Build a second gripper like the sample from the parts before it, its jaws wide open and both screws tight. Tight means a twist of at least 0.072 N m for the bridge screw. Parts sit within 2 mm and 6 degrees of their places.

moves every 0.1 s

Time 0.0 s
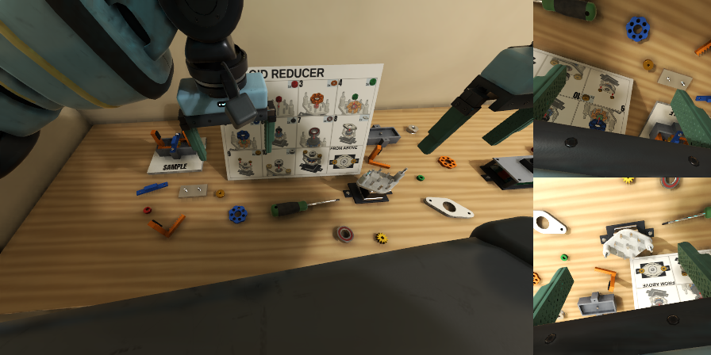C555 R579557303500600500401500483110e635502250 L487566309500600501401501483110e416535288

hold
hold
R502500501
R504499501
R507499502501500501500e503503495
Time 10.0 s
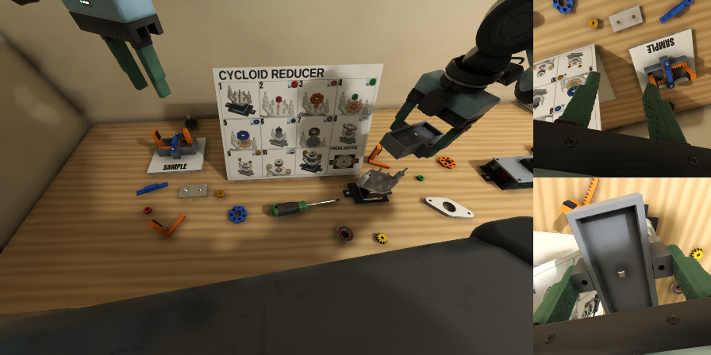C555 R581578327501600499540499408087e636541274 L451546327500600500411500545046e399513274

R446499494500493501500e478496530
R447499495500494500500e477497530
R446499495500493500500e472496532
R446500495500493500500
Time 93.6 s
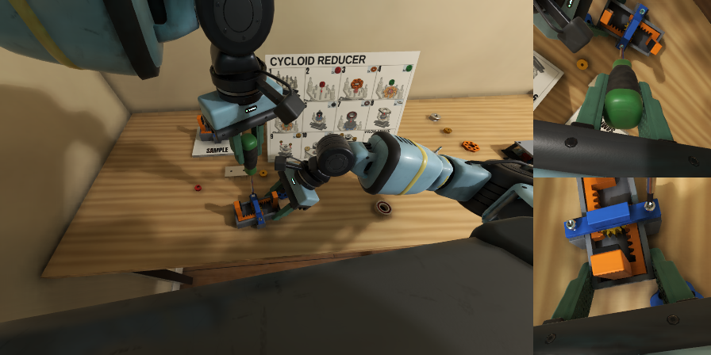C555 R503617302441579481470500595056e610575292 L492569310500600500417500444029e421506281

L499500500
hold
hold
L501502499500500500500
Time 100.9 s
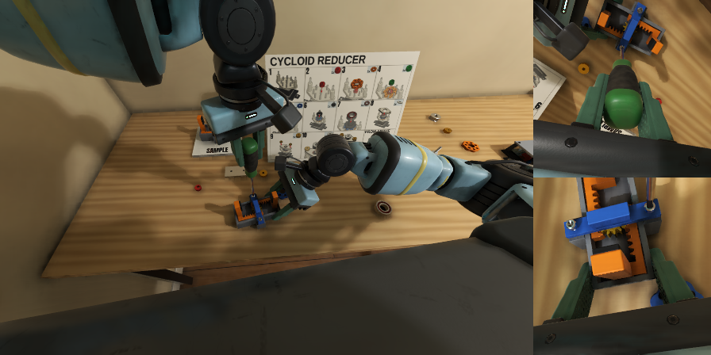C555 R503617302441579481470500595056e610575292 L493571310500600500409500458029e422507281

L498504500499553499500e494513505
L499504500500558499500e495516506
L499504501500559500500e497516506
L499504501500558500500e498514505
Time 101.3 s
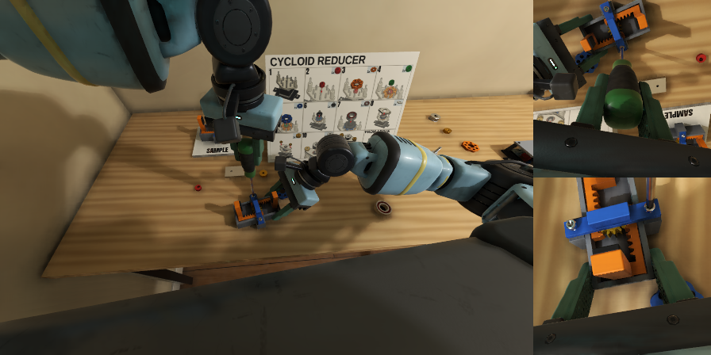C555 R503617302441579481470500595056e610575292 L492571310500600500409500541029e420512283

L499504502499558500500e497515505
L499504502500558500500e498515505
L499504502500558500500e498513504
L499504502500558500500e499513504
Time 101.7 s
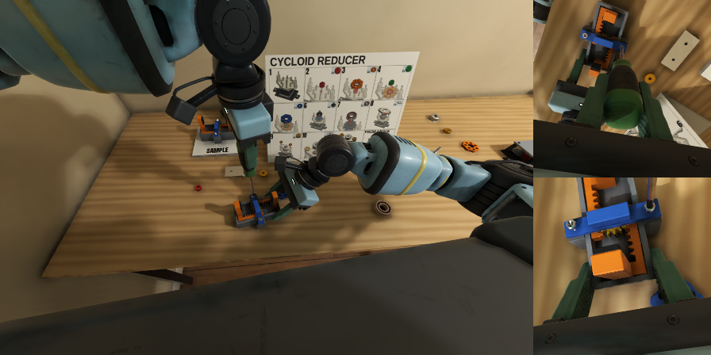C555 R503617302441579481470500595056e610575292 L492572310500600500461500592029e419518285

L500504502500559500500e500513504
L500504502501559500500e498513503
L500504502501558499500e499512503
L500504502501558499500e500511503
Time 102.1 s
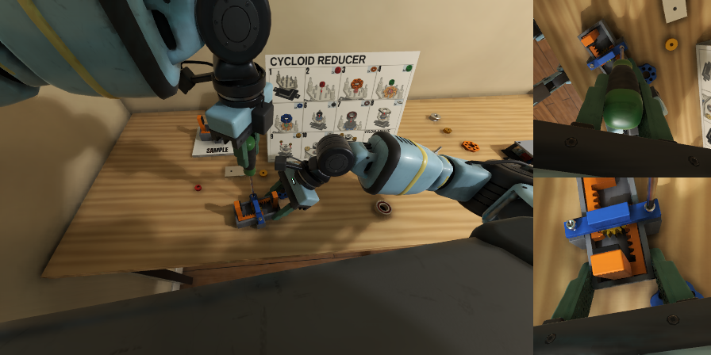C555 R503617302441579481470500595056e610575292 L492571311500600499555501583029e419522287

L501504502501558499500e499509502
L501504501501558499500e500508502
L501504501501558499500e502510503
L502504501501559499500e502511503
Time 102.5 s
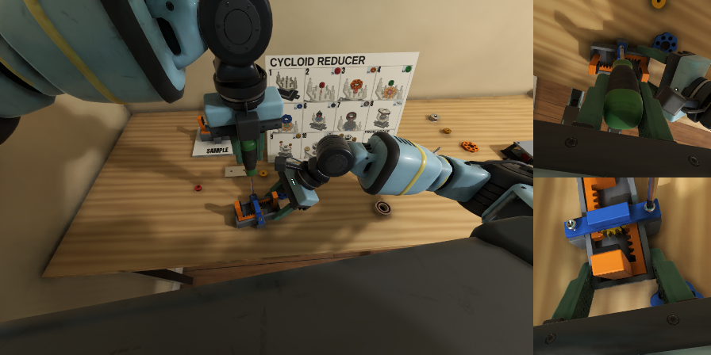C555 R503617302441579481470500595056e610575292 L493572311500600499599500512029e420526288

L502504501501558499500e501511503
L501504500501558499500e499508502
L501504500500557499500e499508501
L501504500500549499500e499508501
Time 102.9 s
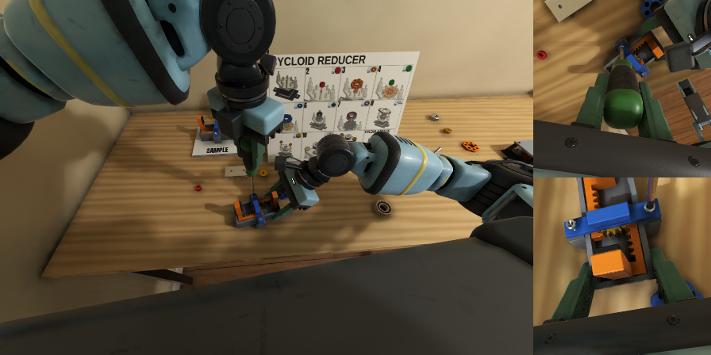C555 R503617302441579481470500595056e610575292 L493572310499600499580500440029e420529288

L500504500500537499500e499507501
L500504500500521499500
L500504501500508499500
hold
